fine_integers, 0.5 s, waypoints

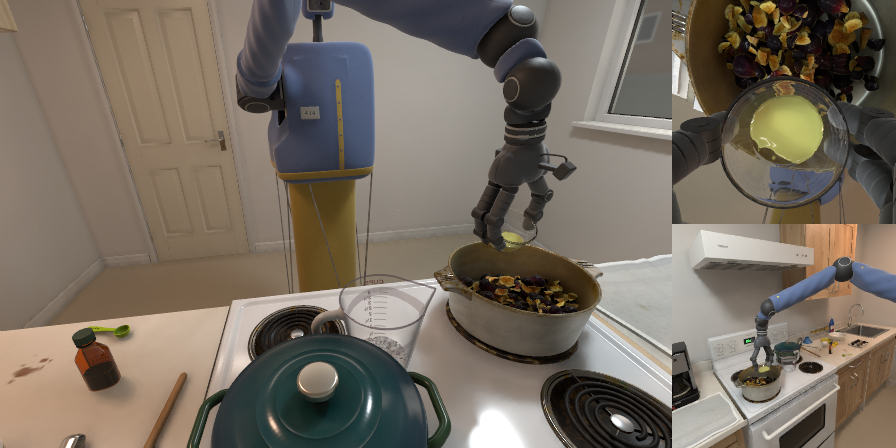R 815 295 189, -7 13 -99, 26 -95 -14, 72, tips 0 -49 176, 15 45 178, -15 46 178. Camera 1323 -110 464, -91 11 -41, 13 99 -4
81532,29484,18948,-29758,-4034,793,7200,0,-4905,17626,1517,4476,17813,-1517,4613,17819

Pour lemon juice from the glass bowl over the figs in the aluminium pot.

82120,30448,15106,-28717,-3703,5016,5742,0,-3105,17423,1517,2888,17610,-1517,2920,17595
